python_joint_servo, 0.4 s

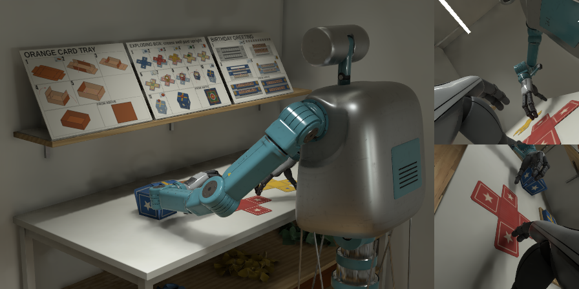R joints 58 52 -79 128 37 -58 21, 399 -130 24, 11 -13 -99, 55 83 -4, 96, tips 15 -28 114, 21 121 114, 4 122 115. L joints 41 30 -33 60 133 -88 -100, 465 134 69, -10 -81 -58, 7 57 -82, 70, tips 15 -4 124, 21 -90 125, 4 -89 125. Torso joints 281. Base. Camera -897 1689 740, 64 -73 -24, -75 -66 1
right.servo_j([1.012, 0.910, -1.386, 2.240, 0.640, -1.013, 0.369])
right.gripper.move(0.096)
right.move_thumb(0.015, -0.028, 0.114)
right.move_index(0.021, 0.121, 0.114)
right.move_middle(0.004, 0.122, 0.115)
left.servo_j([0.714, 0.520, -0.577, 1.054, 2.318, -1.532, -1.742])
left.gripper.move(0.070)
left.move_thumb(0.015, -0.004, 0.124)
left.move_index(0.021, -0.090, 0.125)
left.move_middle(0.004, -0.089, 0.125)
torso.move(0.281)
base.move(0.000, 0.000, 0.000)

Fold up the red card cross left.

right.servo_j([1.008, 0.931, -1.390, 2.246, 0.644, -1.001, 0.354])
right.move_thumb(0.016, -0.028, 0.113)
left.servo_j([0.715, 0.505, -0.580, 1.023, 2.306, -1.539, -1.764])
